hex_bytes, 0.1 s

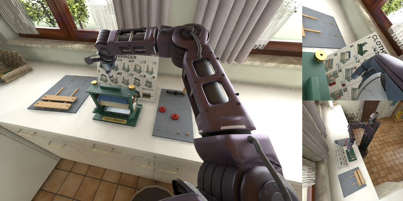R -212 306 473, -1 100 1, -52 -2 85, 34, tips 13 7 104, 13 71 105, 6 36 62, -9 34 55, -18 32 50. Base. Head -28 46. Camera 561, 0 72 69, 100 0 0

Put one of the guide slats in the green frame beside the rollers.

80080080080080080093380080080080080080080080080080080080080080080082B8CB7D8800800
